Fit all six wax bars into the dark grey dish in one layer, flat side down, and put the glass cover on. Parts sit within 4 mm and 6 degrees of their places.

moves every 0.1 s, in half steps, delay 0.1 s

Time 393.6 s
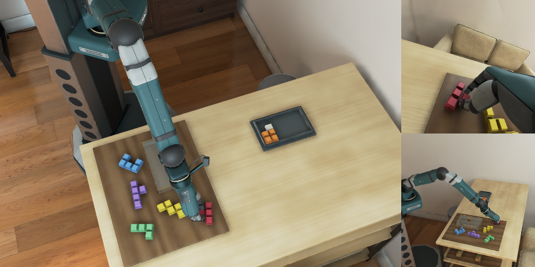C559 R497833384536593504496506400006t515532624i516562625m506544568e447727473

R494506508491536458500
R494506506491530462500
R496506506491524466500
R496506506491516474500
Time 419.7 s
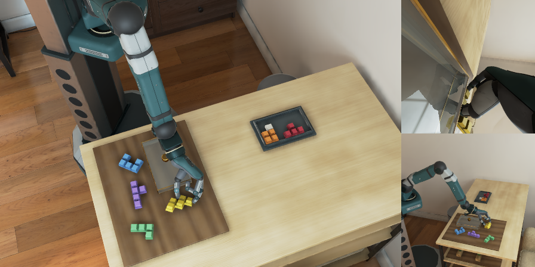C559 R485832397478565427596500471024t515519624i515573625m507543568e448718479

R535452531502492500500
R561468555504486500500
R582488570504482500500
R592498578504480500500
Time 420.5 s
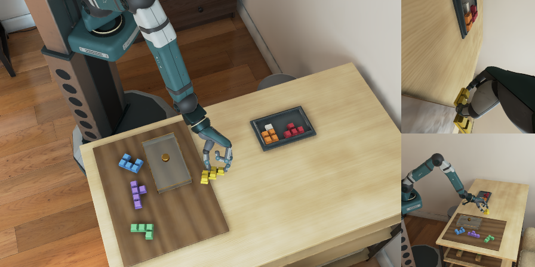C559 R513823421494567426600500492024t515519624i515573625m507543568e458709493

R596498582504480500500
R596500582504480500500
R594500584504480500500
R594500584504480500500
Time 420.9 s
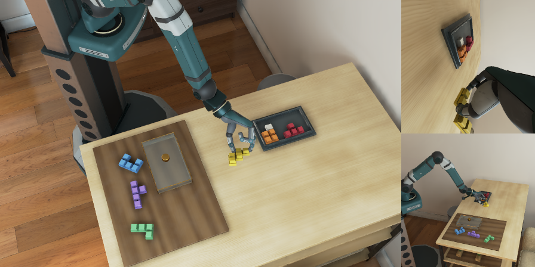C559 R533823438505569428600500507024t515519624i515573625m507543568e466709501

R594500584504480500500
R594500584504480500500
R592500582502482500500
R586500576502484500500
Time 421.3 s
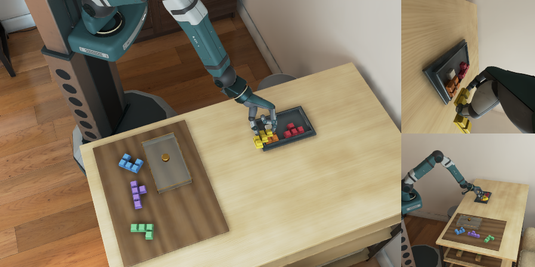C559 R553823455515571431598500522024t515519624i515573625m507543568e474711508

R571504564502486500500
R549514547502490500500
R529524529
R512516512
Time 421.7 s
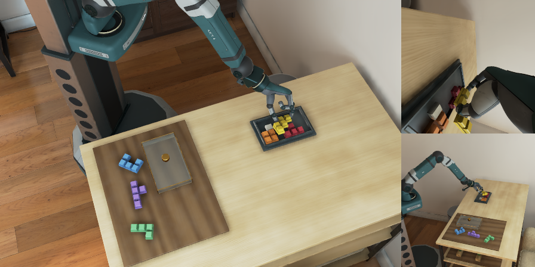C559 R569825469522572434595501532024t515519624i515573625m507543568e480716514

R504506506
hold
hold
R500486500500500500500
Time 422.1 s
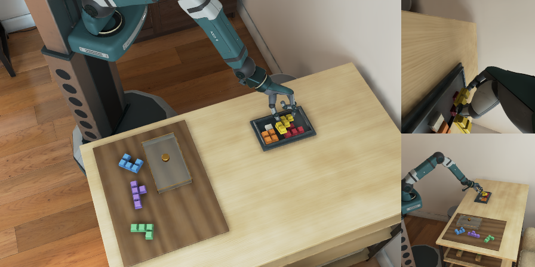C559 R570827470522572435595500532024t515519624i515573625m507543568e481718514

R500470496
R498462480504506502500
R493464460510512502500
R490476428516522504500
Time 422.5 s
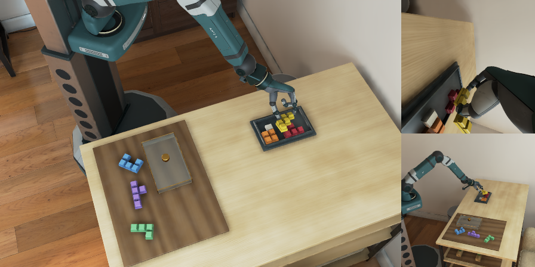C559 R570821468520574436595500530024t515519624i515573625m507543568e478714514

R488490402522530505500
R486498390524534503500
R483502388524534501500
R484512390524536501500t499504500
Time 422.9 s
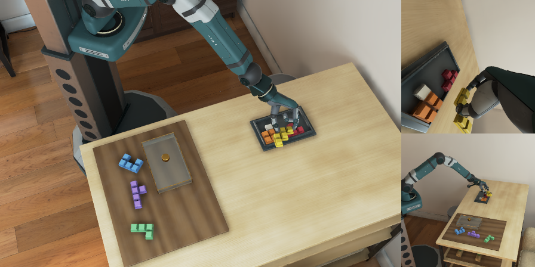C559 R567819450507583444599499511024t515519624i515573625m507543568e477717507

R484526396522534500500
R486544418516528498500
R491554444512520498500
R495550470
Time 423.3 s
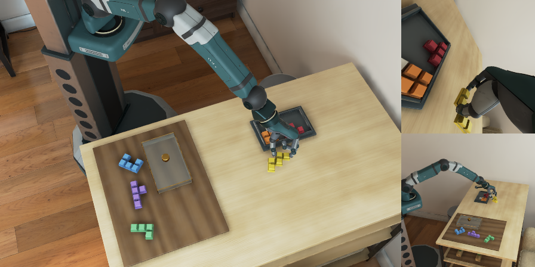C559 R564825430494591459599500486024t514519625i515573625m507543568e477729497

R498540488
R500526498
R500516502500500500500t500503500i501497500
Rt500501500i500499500
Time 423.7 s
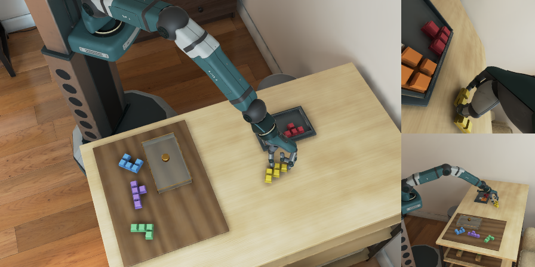C559 R563834426493592461598500482024t514519625i515573625m507543568e479738494

Rt500499500i500501500
Rt500497500i500503500
Rt500495500i500505500
hold
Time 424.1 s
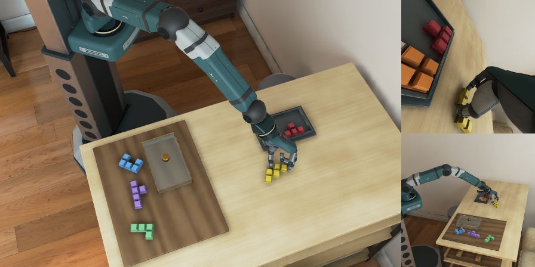C559 R563835426493592462598500482027t514518625i515575625m507543568e479738494

Rm500500502
Rt501499500m500500504
Rm500500505
hold
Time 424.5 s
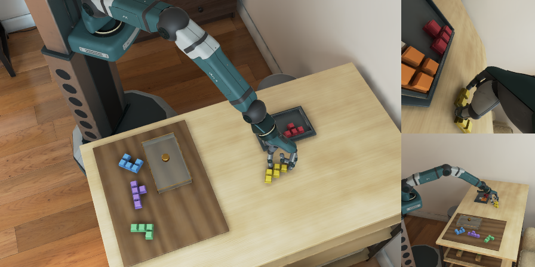C559 R563835426493592462598500482032t514514625i515579625m507543571e479738494

hold
R500488500m500500501
R500476498
R498474496496498500500
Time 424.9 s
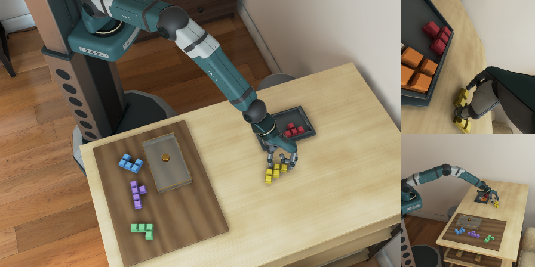C559 R563833426493592462598500482032t515514625i515579625m507543574e479738494

R496478494494496500500
R498488496
hold
hold
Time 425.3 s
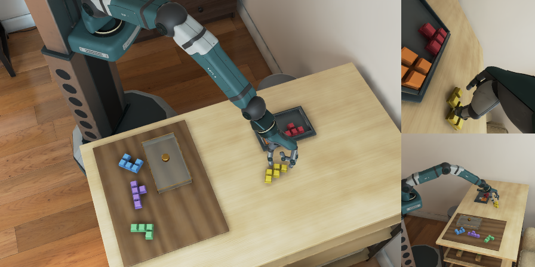C559 R563830425494591459599500484032t515514625i515579625m507543574e478734494

R500508500
R500516500
R500522500
R500520500
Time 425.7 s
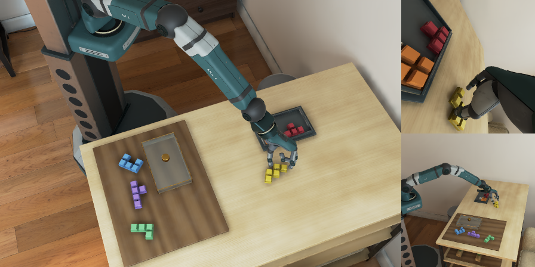C559 R563832425494591459599500484032t515514625i515579625m507543574e478736494

R500516500
R500510498
hold
hold
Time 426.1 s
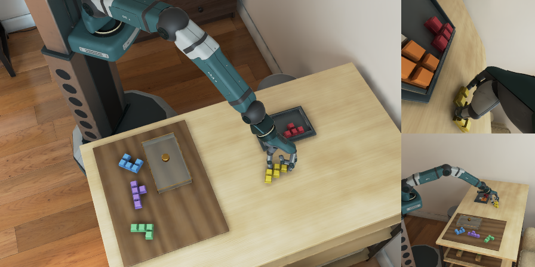C559 R563835425494591459599500484032t515514625i515579625m507543574e478738493

R500500502t500505500i500495500
hold
Rt500505500i500495500
Rt500505500i500495500
Rt500505500i500499500
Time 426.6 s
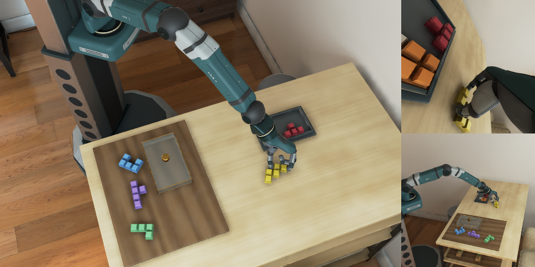C559 R563835425494591459599500484025t515519625i515574625m507543574e478738493

Rt500503499i500497499
Rt501503499i501496499m500500497
Rt501505499i501493499
Rm500500497
Ri500495500m500500497
Rt500505499
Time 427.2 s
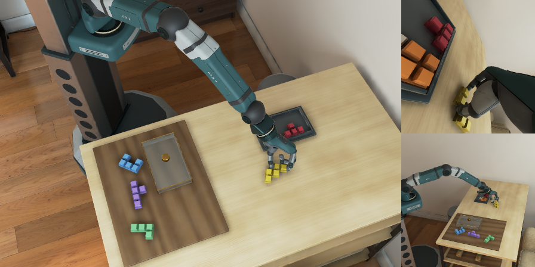C559 R563835425494591459599500484024t515519625i515573625m507543571e478738493

R500500500498498500500
R498500502490490502500
R494500506480482502500
R492502508468474501500
